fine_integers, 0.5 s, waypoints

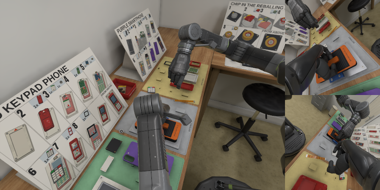R 467 -216 910, 0 0 -100, 0 100 0, 18, tips 17 24 107, 17 70 108, 6 43 74, -10 40 66, -21 39 59. L 484 -18 847, 0 1 -100, -1 100 1, 8, tips 18 -31 107, 18 -62 108, 6 -45 65, -10 -43 58, -22 -41 53. Base. Camera 391 369 1358, 30 -68 -67, -92 -40 -1
46705,-21643,90985,41,31401,19,1774,1670,2377,10657,1733,6965,10788,591,4337,7438,-969,4047,6601,-2140,3882,5919,48377,-1806,84691,123,-31382,-92,754,1773,-3071,10666,1838,-6186,10830,622,-4464,6539,-979,-4252,5802,-2170,-4077,5297,0,0,0

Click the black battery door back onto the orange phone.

46669,-21672,90979,46,31407,24,1759,1665,2399,10656,1760,6993,10800,617,4338,7360,-971,4050,6618,-2119,3883,5921,48338,-1799,84858,127,-31391,-84,1262,1768,-2684,10711,1813,-6562,10840,624,-4463,6549,-984,-4253,5791,-2141,-4076,5316,-13,7,0
